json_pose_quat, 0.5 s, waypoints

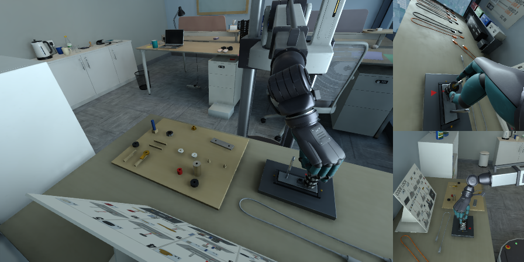R 673 194 82, -9 5 -100, 57 82 -1, 16, tips 15 23 122, 15 72 123, 7 37 87, -9 31 79, -18 32 70. Base. Camera 1068 87 443, -70 -40 -59, -46 89 -6
{"arm": {"position": [0.673, 0.194, 0.082], "rotation": [0.048, -0.299, -0.953, -0.009], "gripper": 0.016, "thumb": [0.015, 0.023, 0.122], "index": [0.015, 0.072, 0.123], "middle": [0.007, 0.037, 0.087], "ring": [-0.009, 0.031, 0.079], "little": [-0.018, 0.032, 0.070]}, "base": [0.000, 0.000, 0.000]}

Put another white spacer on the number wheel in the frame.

{"arm": {"position": [0.675, 0.146, 0.128], "rotation": [0.046, -0.316, -0.948, -0.009], "gripper": 0.009, "thumb": [0.015, 0.029, 0.121], "index": [0.015, 0.063, 0.122], "middle": [0.007, 0.036, 0.085], "ring": [-0.009, 0.031, 0.076], "little": [-0.018, 0.032, 0.069]}}
